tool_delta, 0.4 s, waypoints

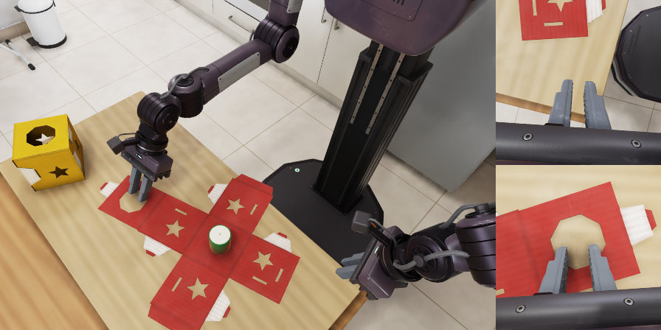R -221 714 460, -30 88 -37, -77 1 64, 22. L 210 629 252, -33 91 24, 59 0 81, 12. Base. Camera 1495, 4 79 61, 100 -5 0

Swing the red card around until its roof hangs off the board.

R448504478500497500500 L500500500 B500500500
